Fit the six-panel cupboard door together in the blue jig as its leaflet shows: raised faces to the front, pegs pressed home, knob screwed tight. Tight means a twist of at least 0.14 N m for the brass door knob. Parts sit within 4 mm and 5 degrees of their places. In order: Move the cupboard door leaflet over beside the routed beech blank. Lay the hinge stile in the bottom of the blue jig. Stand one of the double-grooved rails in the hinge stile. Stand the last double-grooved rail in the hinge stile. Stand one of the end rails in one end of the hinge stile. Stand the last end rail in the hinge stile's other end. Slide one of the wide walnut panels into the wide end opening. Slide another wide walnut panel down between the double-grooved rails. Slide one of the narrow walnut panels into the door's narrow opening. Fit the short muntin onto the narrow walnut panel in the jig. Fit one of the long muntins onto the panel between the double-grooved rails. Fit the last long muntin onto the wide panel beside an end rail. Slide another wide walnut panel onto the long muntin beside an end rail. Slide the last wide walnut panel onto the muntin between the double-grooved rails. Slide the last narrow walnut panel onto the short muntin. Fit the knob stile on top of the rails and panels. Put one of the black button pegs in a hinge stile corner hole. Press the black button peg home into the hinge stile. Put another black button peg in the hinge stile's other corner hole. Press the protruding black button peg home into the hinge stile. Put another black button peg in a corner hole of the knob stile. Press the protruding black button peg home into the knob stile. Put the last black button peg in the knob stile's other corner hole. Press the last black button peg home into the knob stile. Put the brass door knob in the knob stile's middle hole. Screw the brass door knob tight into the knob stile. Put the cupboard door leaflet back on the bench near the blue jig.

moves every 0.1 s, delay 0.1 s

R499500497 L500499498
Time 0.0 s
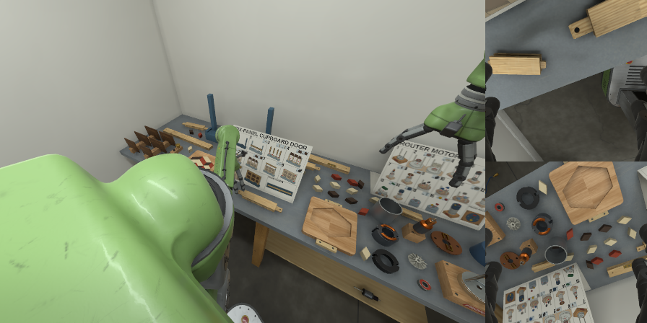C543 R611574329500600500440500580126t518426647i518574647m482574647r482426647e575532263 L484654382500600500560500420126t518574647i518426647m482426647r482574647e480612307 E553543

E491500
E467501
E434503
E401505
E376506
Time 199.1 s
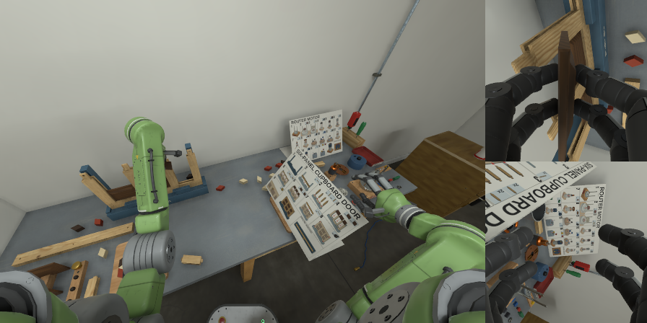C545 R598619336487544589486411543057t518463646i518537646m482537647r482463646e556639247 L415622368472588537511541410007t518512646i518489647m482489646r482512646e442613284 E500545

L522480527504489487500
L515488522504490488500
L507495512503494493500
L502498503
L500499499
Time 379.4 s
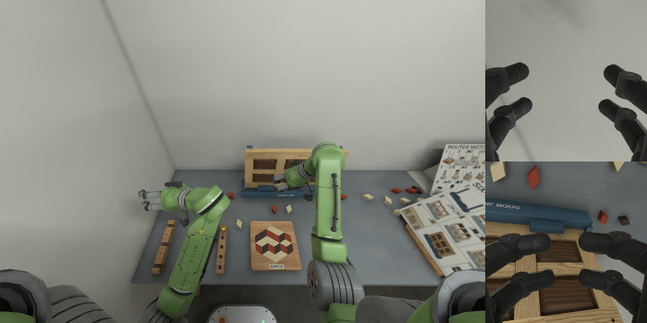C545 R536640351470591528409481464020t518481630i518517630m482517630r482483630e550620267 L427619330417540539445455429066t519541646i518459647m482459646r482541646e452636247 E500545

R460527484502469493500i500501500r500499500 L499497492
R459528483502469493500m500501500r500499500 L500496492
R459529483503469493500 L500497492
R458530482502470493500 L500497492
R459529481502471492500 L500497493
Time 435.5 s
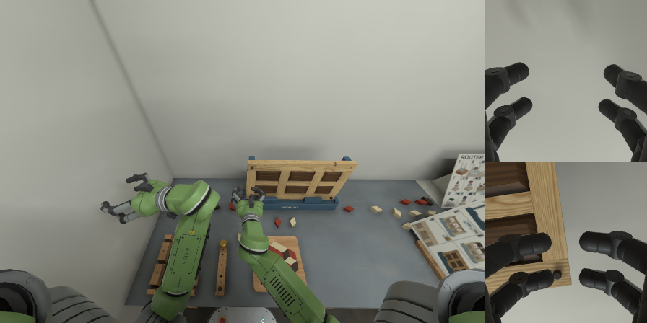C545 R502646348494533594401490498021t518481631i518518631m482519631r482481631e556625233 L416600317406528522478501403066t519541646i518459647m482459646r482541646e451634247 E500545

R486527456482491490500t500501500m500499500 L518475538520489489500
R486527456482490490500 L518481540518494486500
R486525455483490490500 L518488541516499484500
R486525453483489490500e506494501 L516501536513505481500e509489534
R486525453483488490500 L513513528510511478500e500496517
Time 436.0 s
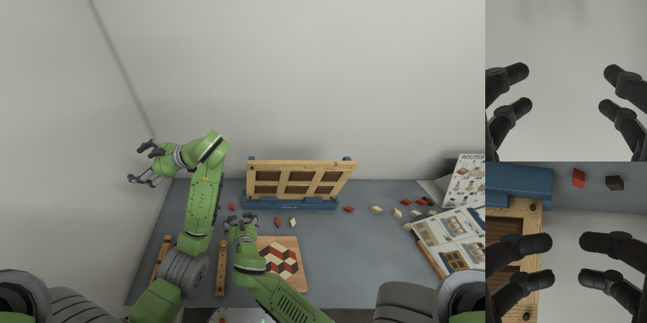C545 R495661323489562578402505481020t518482631i518518631m482518631r482482631e564623229 L425591337412543520496536407066t519541646i518459647m482459646r482541646e462623275 E500545

R486525454483487490500 L509525519506516478500
R485525454483486490500 L505533510503519478500
R485525454482485490500 L502540501501522479500
R485525454482484489500 L501543496499523480500
R486526455481482488500 L500545492498523482500
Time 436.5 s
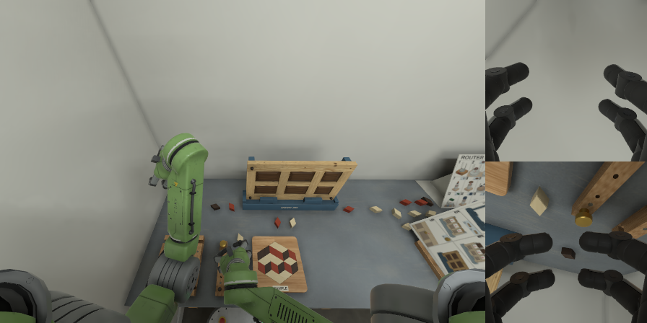C545 R488676299486584552412513454020t518482631i518518631m482518631r482482631e566622233 L430608346444569547484546413066t519541646i518459647m482459646r482541646e457626273 E500545

R486526456480480488500 L499546490498523482500
R487525460479479488500 L499546488497523484500
R488522465479478489500 L498544487497522485500
R492518475482479490500 L498538488498519487500
R495513486485483492500e478535508 L498531490498515490500e502496470
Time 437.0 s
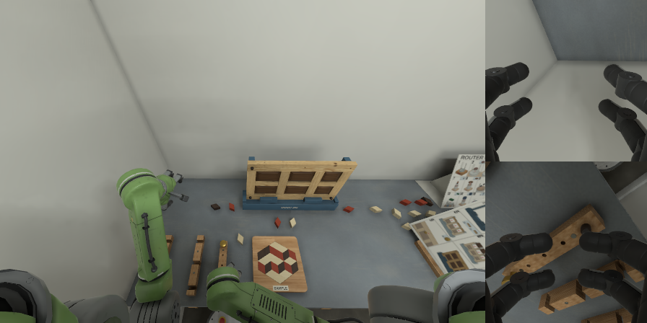C545 R482689277493599515439508421020t518482631i518518631m482518631r482482631e558622238 L431633341489581557464550421066t519541646i518459647m482459646r482541646e448636254 E500545

R498507494490490495500 L500519494499509495500e503493480
L501507497
R501500500499499499500
hold
hold
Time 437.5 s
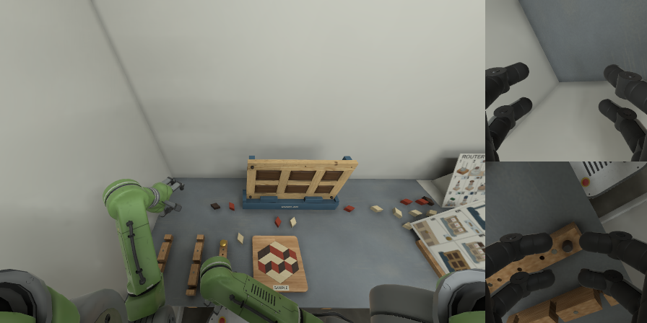C545 R481690274498600504450502413020t518482631i518518631m482518631r482482631e552629240 L431638339500582557459552425066t519541646i518459647m482459646r482541646e448634245 E500545

hold
hold
L500500500
hold
hold
R500511499e500498500 Le501494497
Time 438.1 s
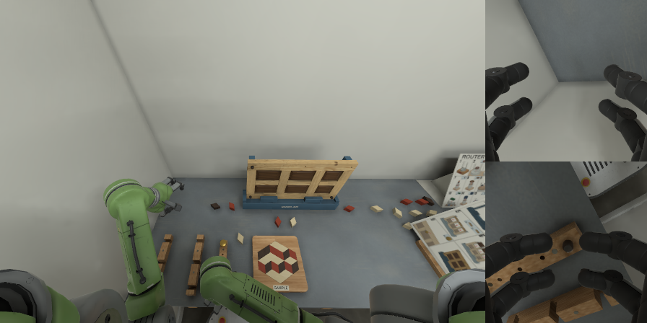C545 R481690275498600504450502413020t518482631i518518631m482518631r482482631e552629240 L431638339500582557459552425066t519541646i518459647m482459646r482541646e448634246 E500545

R500522499e499502500 Le501494496
R500527498
R500525499
R500519499
R500514500
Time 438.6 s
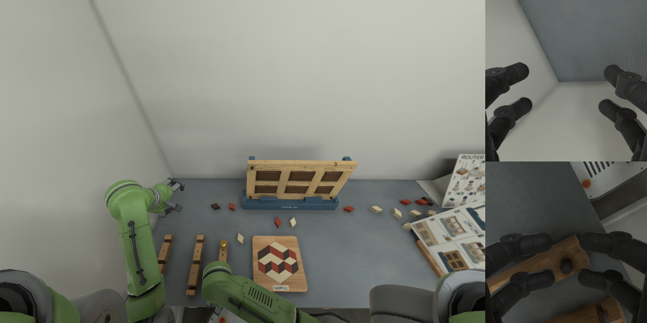C545 R480702275498600503450502413020t518482631i518518631m482518631r482482631e551632240 L431639339500582557459552425066t519541646i518459647m482459646r482541646e448633245 E500545

R501508500
hold
hold
Rt500505500i500495500m500496501r500505500
hold
Ri500495500m500496501
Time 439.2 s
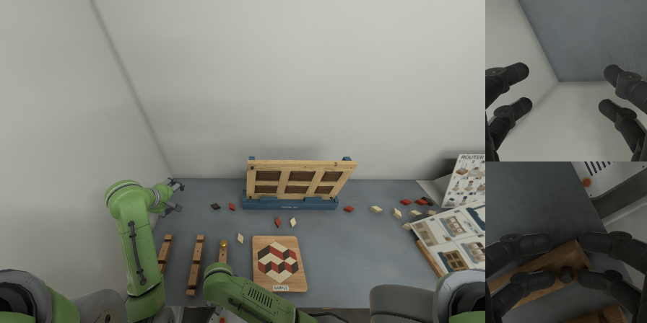C545 R480705275497600504450502414019t518483631i518518631m482517630r482483630e551633241 L431639339500582557459552425066t519541646i518459647m482459646r482541646e448633245 E500545

Rt500503500i500495500m500496501r500504501
Rt500503500i500495500m500499501r500500501
Rt500503500i500495500m500501501r500499500
Rt500504500i500495500r500499500
Rt500504500i500495500
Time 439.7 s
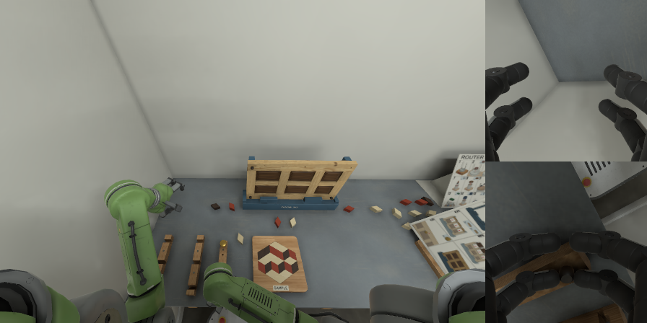C545 R480704275497600504450502413005t518489631i518510631m482514630r482486631e551633241 L431639339500582557459552425066t519541646i518459647m482459646r482541646e448633245 E500545

Rt500504500i500495500
Rt500504500m500501501
Rt500500499i500498498m500499500r500502499
Rt500500498i500497497m500497499r500503499
Rt500501498i500496497m500496499r500504499
Ri500496498
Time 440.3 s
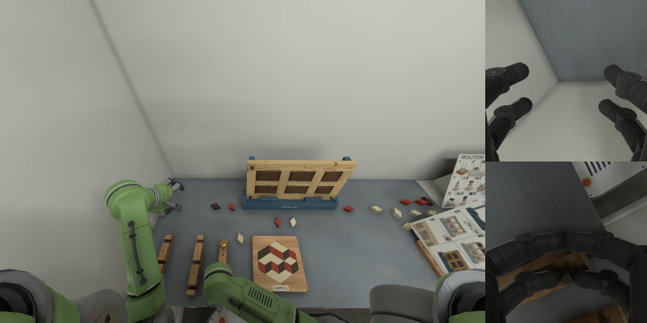C545 R480705275497600504450502414000t518492631i518506631m482514629r482486630e551633240 L431639339500582557459552425066t519541646i518459647m482459646r482541646e448633245 E500545

Rm500497500
hold
hold
R501496499
R501492499
R501489499
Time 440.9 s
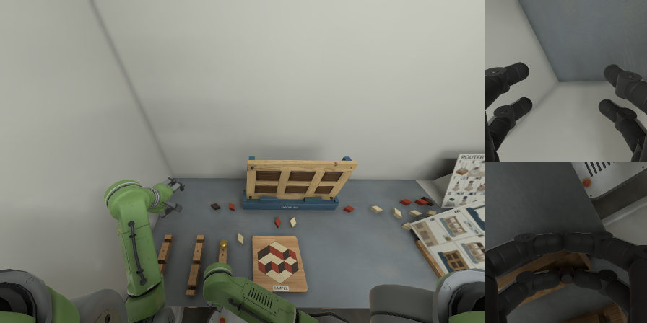C545 R480704275498600504450502414000t518492630i518505630m482513630r482487630e551633240 L431639339500582557459552425066t519541646i518459647m482459646r482541646e448633245 E500545

R501487499
R500481499
R501477501499503500500
R505478508496513499500
R509480516493523498500i500497499
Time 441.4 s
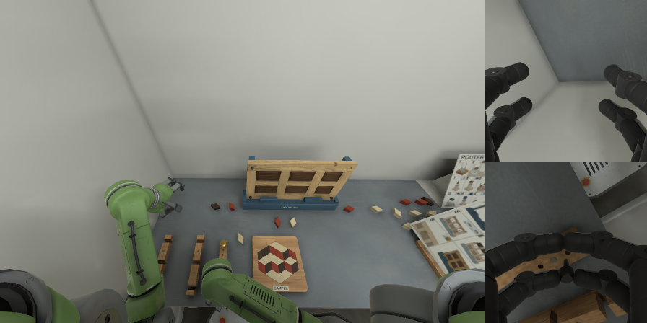C545 R481694275498600503447501415000t518492630i518505630m482513630r482487630e552630240 L431639339500582557459552425066t519541646i518459647m482459646r482541646e448633245 E500545

R515481525491529498500
R520481532491531499500
R524480537491531500500
R528479539491531500500i500498498
R531478539492530500500t500501499
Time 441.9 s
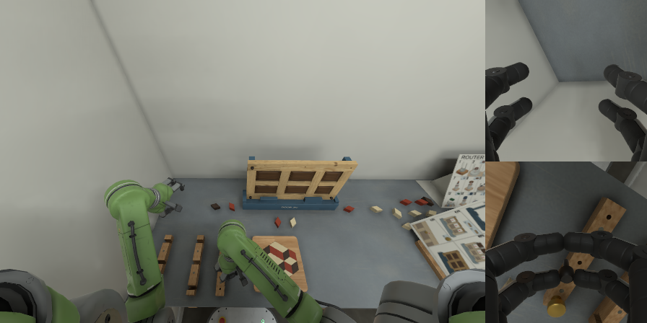C545 R490684291496599487411491456000t518492630i518505631m482513630r482487630e547624243 L431639339500582557459552425066t519541646i518459647m482459646r482541646e448633244 E500545

R533479539494528501500
R535479538494527502500
R536479537495527503500
R536479536496526503500
R537480535496525503500
